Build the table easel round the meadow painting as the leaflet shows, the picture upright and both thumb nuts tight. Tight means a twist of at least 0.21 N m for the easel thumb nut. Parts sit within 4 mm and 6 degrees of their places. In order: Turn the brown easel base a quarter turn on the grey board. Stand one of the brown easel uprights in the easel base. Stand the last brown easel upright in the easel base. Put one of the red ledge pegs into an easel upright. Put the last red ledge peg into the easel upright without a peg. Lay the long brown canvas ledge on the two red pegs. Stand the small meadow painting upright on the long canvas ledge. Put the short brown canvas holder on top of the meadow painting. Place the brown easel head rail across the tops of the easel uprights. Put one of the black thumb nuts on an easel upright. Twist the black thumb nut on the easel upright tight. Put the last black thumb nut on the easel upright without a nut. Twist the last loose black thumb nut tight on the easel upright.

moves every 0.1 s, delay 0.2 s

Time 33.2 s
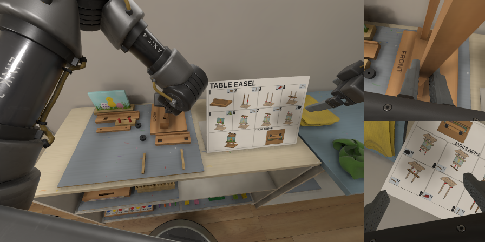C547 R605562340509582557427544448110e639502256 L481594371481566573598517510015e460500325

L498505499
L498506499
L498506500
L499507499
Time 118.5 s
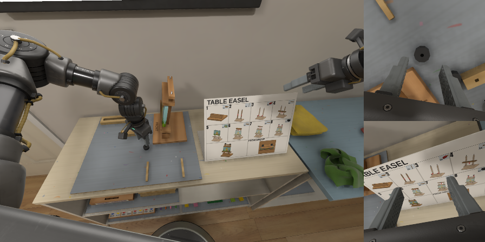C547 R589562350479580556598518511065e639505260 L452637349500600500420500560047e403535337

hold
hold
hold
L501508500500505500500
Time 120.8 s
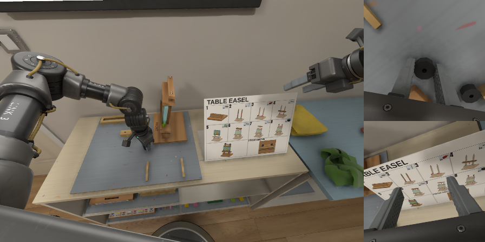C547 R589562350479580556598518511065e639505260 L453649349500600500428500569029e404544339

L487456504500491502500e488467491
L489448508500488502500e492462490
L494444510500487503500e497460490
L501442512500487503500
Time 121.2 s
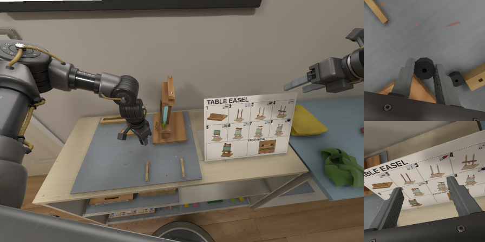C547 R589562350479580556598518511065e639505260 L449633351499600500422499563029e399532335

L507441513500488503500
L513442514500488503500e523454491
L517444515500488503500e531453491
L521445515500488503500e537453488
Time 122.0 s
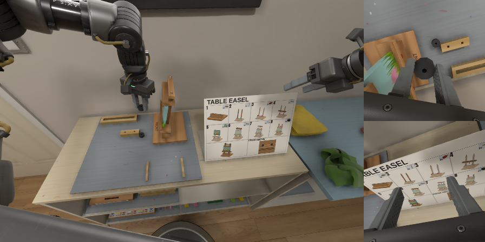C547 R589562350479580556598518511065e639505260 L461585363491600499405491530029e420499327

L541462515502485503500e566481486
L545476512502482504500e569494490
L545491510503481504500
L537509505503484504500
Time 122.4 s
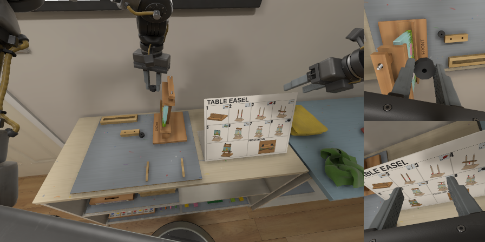C547 R589562350480580556598518511065e639505260 L474570368487599498401487511029e445491322

L524519502502488503500
L511515500
hold
hold
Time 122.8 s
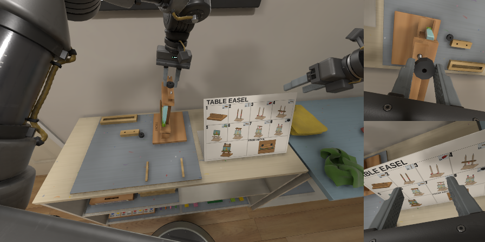C547 R589562350479580556598518511065e639505260 L488573370482598498402482490029e459497323

hold
hold
hold
hold
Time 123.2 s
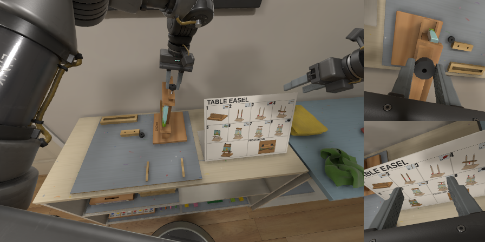C547 R589562350479580556598518511065e639505260 L488574370483598498402483490029e459497323

L500502500500499500500
L500504499
L500506499
L499506500
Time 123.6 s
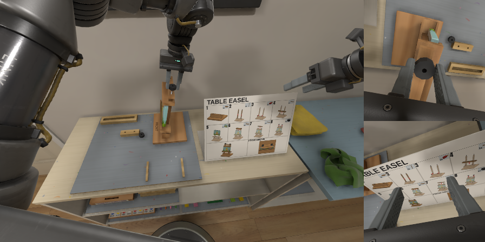C547 R589562350479580556598518511065e639505260 L488575370482598498402482489029e459498324

L499506500
L498506500
L500500500
L500500500
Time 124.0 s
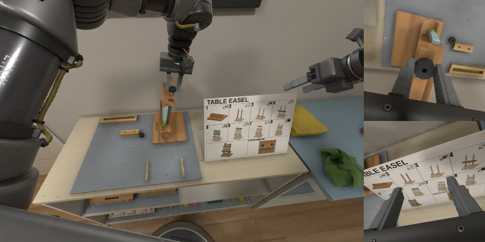C547 R589562350479580556598518511065e639505260 L488577370483598498402483489029e458499325

hold
L499500500
hold
hold
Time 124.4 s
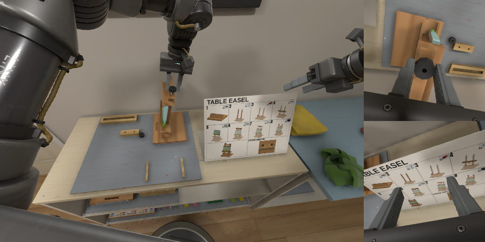C547 R589562350479580556598518511065e639505260 L488576370483598498402482489029e458499324

hold
L500502500
L499504499500499501500
L499506499
L499505499
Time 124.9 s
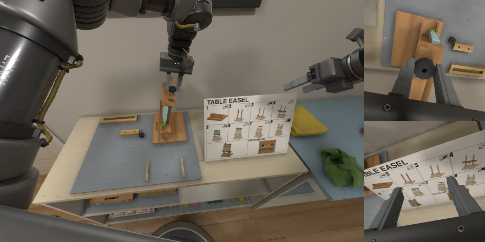C547 R589562350479580556598518511065e639505260 L488577370482598498402482489029e458499325

L499503500
hold
hold
hold
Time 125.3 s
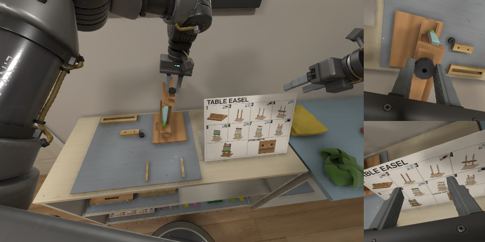C547 R589562350479580556598518511065e639505260 L488578370482598498402482488029e458500325

L499502500495524500500
L499501500491548499500
L499501500489560499500e504488490
L499501500488562499500
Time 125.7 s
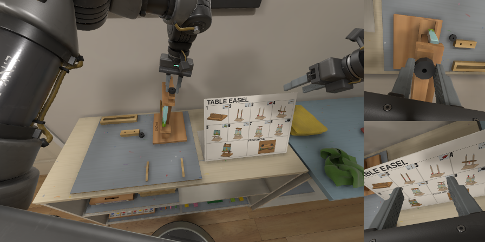C547 R589562350479580556598518511065e639505260 L487578370482598498406483530029e458498324

L499501500488563499500e503495496
L499501500488562499500e500499500
L499501500488562499500e501500501
L500501500488561499500e501500500
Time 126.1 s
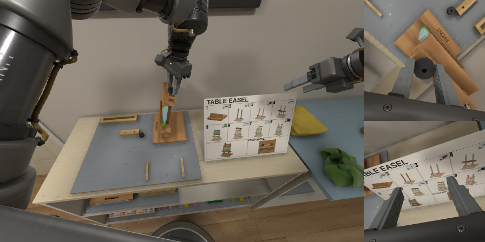C547 R589562350479580556598518511065e639505260 L487578370482598498454493589029e459495322

L500501500488562499500e501501500
L500501500488562499500e501502501
L500501500488561499500e501502501
L499501500488561499500e501501501
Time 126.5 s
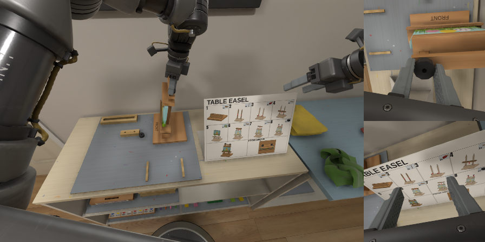C547 R589562350479580556598518511065e639505260 L487578370482598499539508592029e459495322

L499501500488562499500e501501501
L500501500488562500500e502501500
L500501500488562500500e502502501
L500501500488561500500e502502501
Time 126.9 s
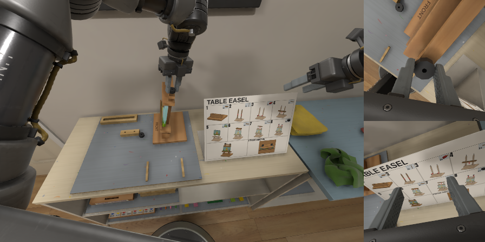C547 R589562350479580556598518511065e639505260 L488578370482598499595518527029e459495322

L499501500488562500500e502501500
L499501500488561500500e502501499
L499501500488562500500e502501500
L499501500488562500500e502501500
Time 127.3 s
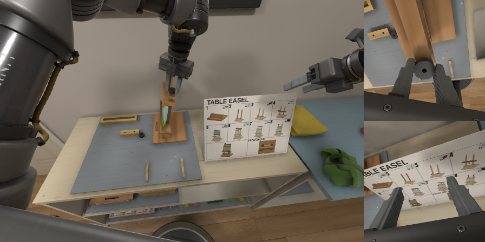C547 R589562350479580556598518511065e639505260 L488578370482598499581514443029e459496322

L500501500488562500500e502501500
L500501500488561500500e502501499
L500501500488562500500e501501499
L499501500488562499500e501499498
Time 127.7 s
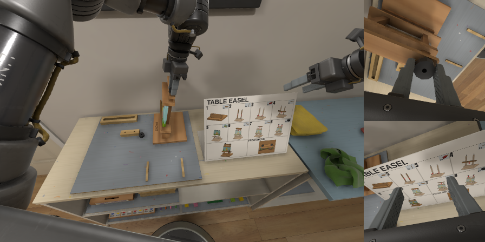C547 R589562350479580556598518511065e639505260 L488578370482598498508500400029e460496322

L499501500488561499500e501498498
L499501500489558499500
L500501500493538500500
hold
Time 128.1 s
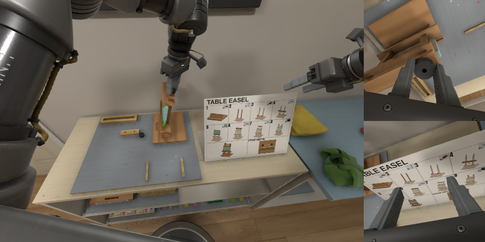C547 R589562350479580556598518511065e639505260 L488578370482598498430486430029e460495321

hold
L499501500500500500500
hold
hold
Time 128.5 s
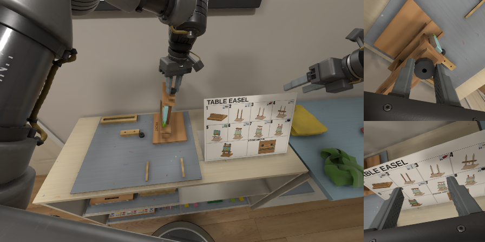C547 R589562350479580556598518511065e639505260 L488578370482598498421484441029e460494320

L500500500
hold
hold
hold
L500500500500500500500
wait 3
L500500500500500500514
L500500500500500500512
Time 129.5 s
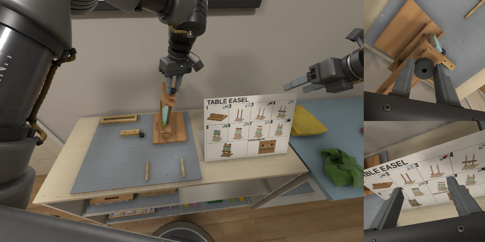C547 R589562350479580556598518511065e639505260 L488578370482598498421484441029e460494320

hold
hold
L499500500501494500500
L499500500505473501500
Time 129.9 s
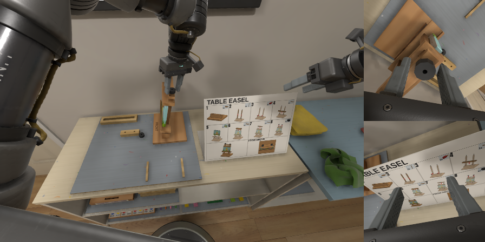C547 R589562350479580556598518511065e639505260 L488578370482598498421484440041e460494320

L499500500509453501500
L500500500511442501500
L500500500511440501500e497508507
L500500500511440501500
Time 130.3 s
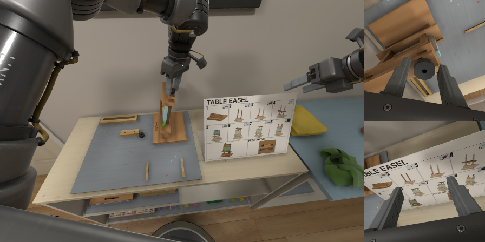C547 R589562350479580556598518511065e639505260 L488578370482598498475494403041e459496323

L500500500512440501500e499503502
L499500500512440501500e500499499
L499500499512440501500e501497499
L500500499512439501500e501498499
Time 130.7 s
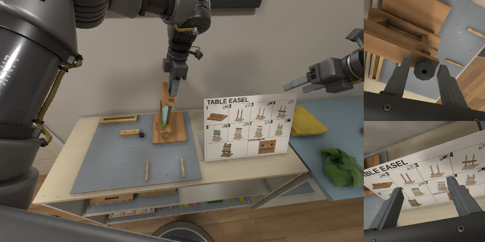C547 R589562350479580556598518511065e639505260 L488578370482598498547507412041e459498324

L500500500511440501500e501500500
L500500500511440501500e501501501
L500500500512439501500e500501501
L500500500512439501500e500500500
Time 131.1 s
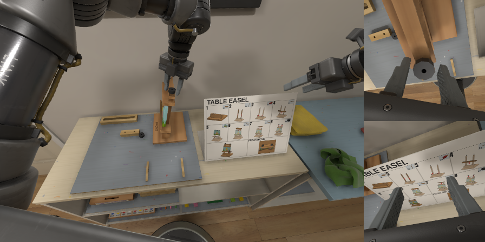C547 R589562350479580556598518511065e639505260 L488578370482598498596518479041e459498324

L500500500512440501500e500499499
L500499500512440501500e500499500
L500500500511440501500e500500499
L499500500511439501500e500501500
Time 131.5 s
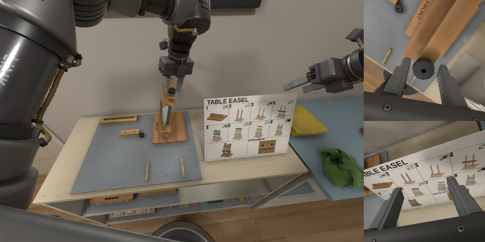C547 R589562350479580556598518511065e639505260 L488578370481598499577515561041e459498324

L499500500512439501500e500500500
L500500500512439501500e500500500
L500500499512440501500e500500500
L500499499511440501500e500500500
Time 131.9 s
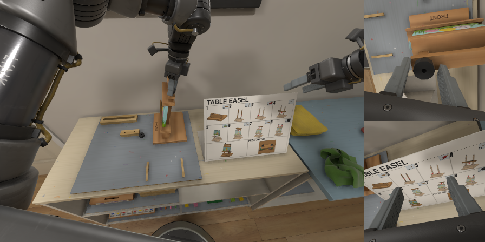C547 R589562350479580556598518511065e639505260 L488578370481598499493500600041e459498324

L500500500511439501500e500500500
L500500500512439501500e500500500
L500500500512440501500e499500500
L499500500511440501500e498503502
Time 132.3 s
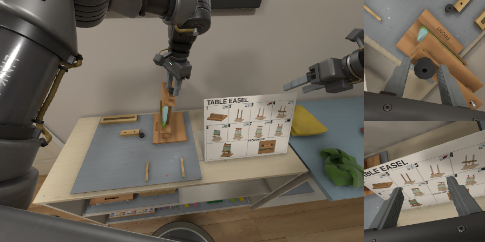C547 R589562350479580556598518511065e639505260 L488579370481598499420486558041e459498324

L499500500510445500460e499502502
L500500500507466500500
L500500500503487500500
hold
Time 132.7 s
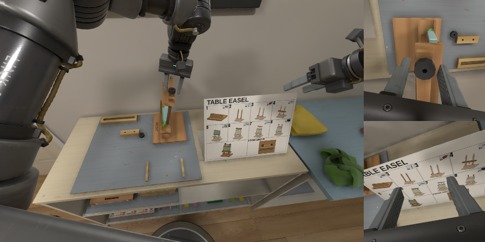C547 R589562350479580556598518511065e639505260 L488578370482598498402482501031e458498324

hold
hold
L500500500495524500500
L500500500491548499500
L500500499489560499500
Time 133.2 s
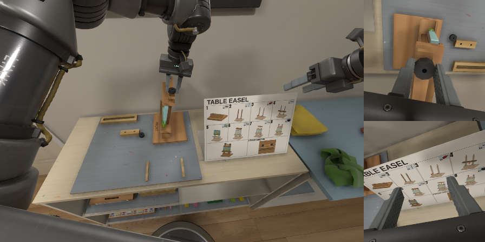C547 R589562350479580556598518511065e639505260 L488578370482598498402482510029e459498324

L500500499488561499500
L500500500488561499500e503497497
L500500500488561499500e501501501
L500500500488560499500e500502502
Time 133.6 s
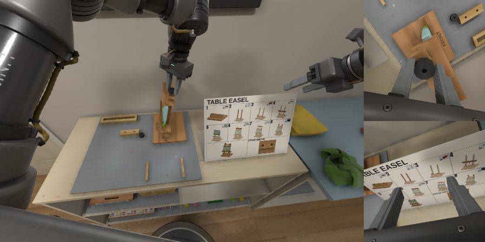C547 R589562350479580556598518511065e639505260 L488578370482598499435489575029e460495322

L500500499488561499500e501501501
L500500499489560499500e500501501
L499500499489560499500e500500501
L499500500488560500500e501501500
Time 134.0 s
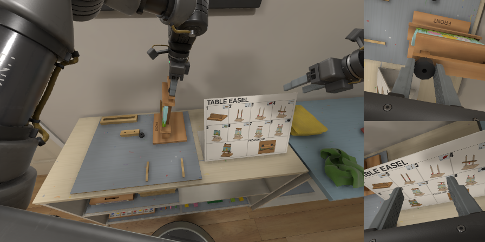C547 R589562350479580556598518511065e639505260 L488579370482598499515504599029e459496322

L499500500488560500500
L500500500488560500500e503500498
L500500499489561500500e501501500
L499500499489561500500e501502501
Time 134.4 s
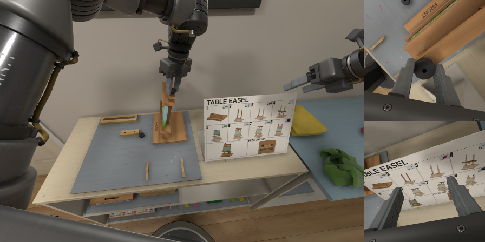C547 R589562350479580556598518511065e639505260 L488579370482598498584516552029e459495322

L499500500488560500500e502501500
L499500500488560500500e502501500
L500500500489560500500e502500499
L500500500489561500500e502500498
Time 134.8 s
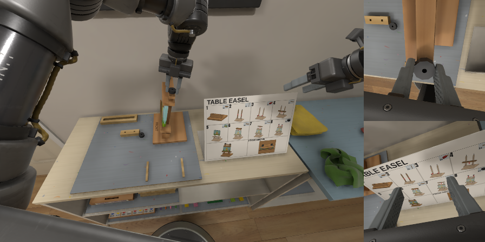C547 R589562350479580556598518511065e639505260 L488579370482598498590516459029e459496322

L500500500489561500500e502500499
L499500500489561500500e501500500
L499500500489561500500e501500500
L499500500488561499500e501501500
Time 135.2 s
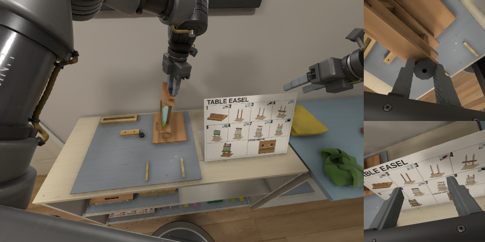C547 R589562350479580556598518511065e639505260 L488579370482598498527503404029e459496322

L500500500489560499500e502501501
L500500500489561499500
L500500500489557500500
L500500500493537500500
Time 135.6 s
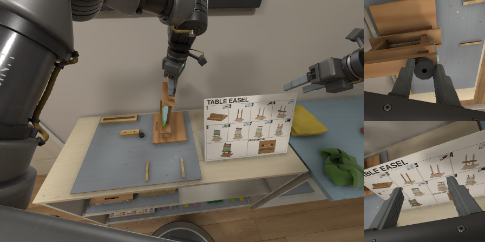C547 R589562350479580556598518511065e639505260 L487579370482598498445488417029e459495321

hold
hold
L500500500500500500500
hold
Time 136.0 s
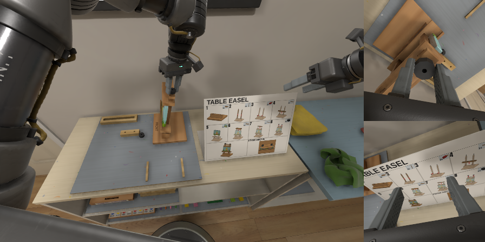C547 R589562350479580556598518511065e639505260 L487579370482598498421484440029e461494320

L500500500500500500515
L500500500500500500512
hold
hold
L500500500502491500500
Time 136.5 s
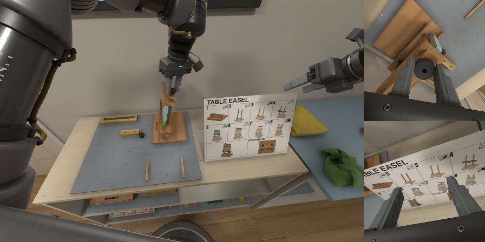C547 R589562350479580556598518511065e639505260 L488579370482598498421484440042e461494320

L500500500506469501500
L500500500510450501500
L499500499511441501500
L499500499511440501500
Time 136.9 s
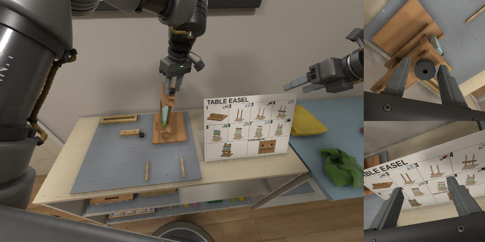C547 R589562350479580556598518511065e639505260 L488579370481598499441488420041e460496322

L499500500511439501500e498505504
L500500500512439501500e501500500
L500499500512440501500e500500500
L500499499512440501500e500501501
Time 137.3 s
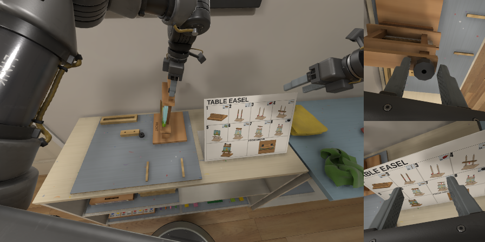C547 R589562350479580556598518511065e639505260 L487579370482598498521502402041e459498324

L500500500511440501500e500500500
L500500500511440501500e501499499
L500500500512439501500e501499499
L500500500512440501500e500500500
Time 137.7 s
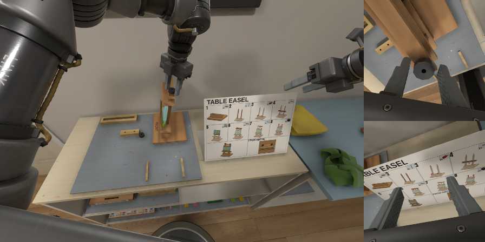C547 R589562350479580556598518511065e639505260 L488579370482598498591516463041e459498324

L500500500512439501500e500500501
L499500500511439501500e500500501
L499500500511439501500e500500500
L500500500512439501500e500499499
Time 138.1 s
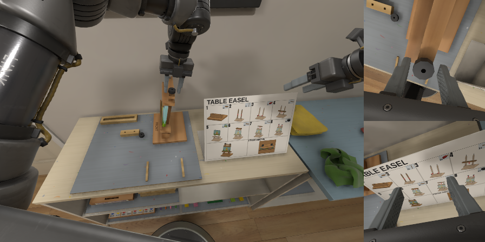C547 R589562350479580556598518511065e639505260 L488579370482598498587517547041e459498324

L500500500512440501500e500500500
L500499499512440501500e500500500
L499500499511439501500e500501500
L500500500511439501500e501500500
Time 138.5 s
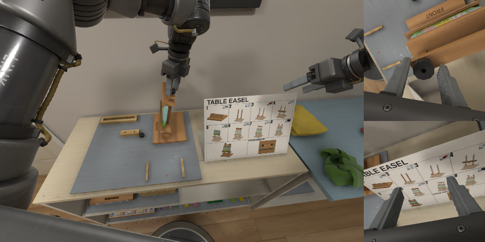C547 R589562350479580556598518511065e639505260 L487579370482598499531507595041e458498324

L500500500512439501500e501500500
L500500500512439501500e500500500
L500500500512439501500e500500500
L500499500511439501500e500501501
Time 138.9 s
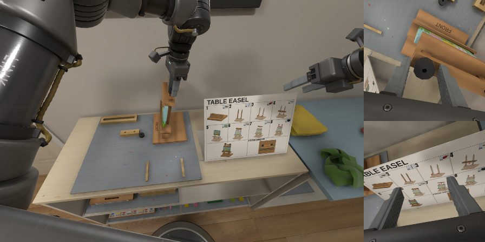C547 R589562350479580556598518511065e639505260 L488579370481598499449491585041e459498324

L499500500511440501500e499503503
L499500500510449501460e498503502
L500500500506470500500
L500500499
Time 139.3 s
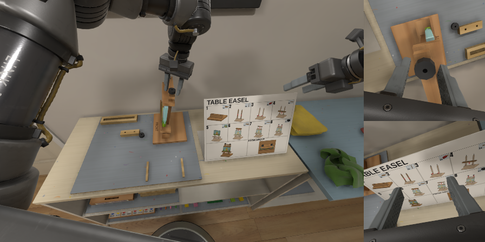C547 R589562350479580556598518511065e639505260 L487579370481598498403482516041e458499325

hold
hold
hold
hold
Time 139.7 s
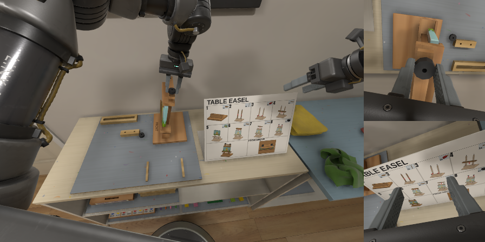C547 R589562350479580556598518511065e639505260 L487579370481598499402481499029e458499325

hold
hold
L501500499
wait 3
L500500499495524499500
L500500499490547499500e504490492
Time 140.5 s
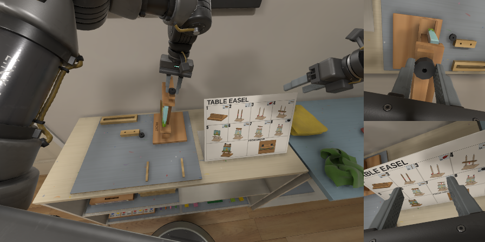C547 R589562350479580556598518511065e639505260 L488579370481598499402481499029e458499325

L500500499488560499500
L500500499488560499500e502495495
L500500500488560499500e501500499
L500500500488560499500e500501500
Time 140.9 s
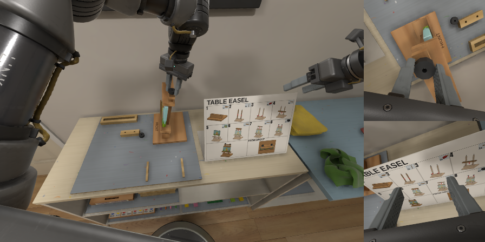C547 R589562350479580556598518511065e639505260 L488579370481598499436488576029e459495322

L500500499488560499500e500500500
L500500499488560499500e500500500
L500500499487561499500e501501501
L499500500488560499500e502500501
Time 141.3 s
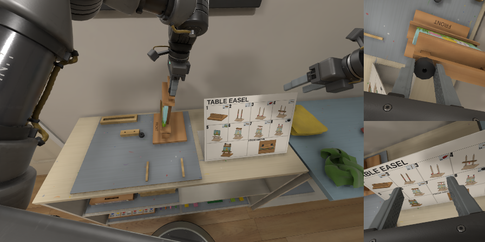C547 R589562350479580556598518511065e639505260 L488579370482598499504502600029e459495322

L499500499488560500500e502501500
L499500499488560500500e502501500
L500501499488561500500e503501500
L499500500488560500500e503501500
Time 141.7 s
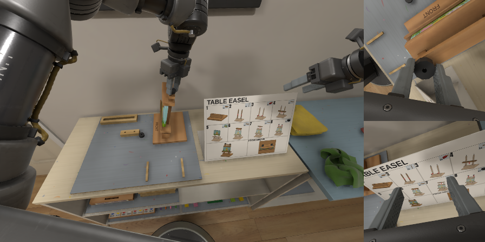C547 R589562350479580556598518511065e639505260 L488579370482598499578515561029e459495322

L499500499488561500500e503502501
L499501500488561500500e502502500
L500501500488561500500e503501500
L500501500489560500500e503501500
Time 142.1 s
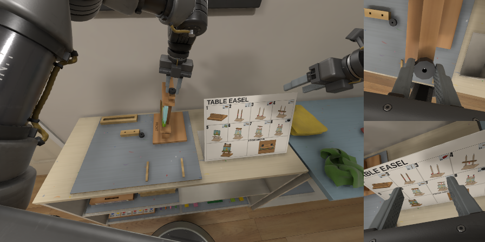C547 R589562350479580556598518511065e639505260 L488579370482598498593516468029e459496322

L500501500489560500500e503500499
L499501500488561500500e502500498
L499501500489561500500e502500499
L500501500489561500500e501500500
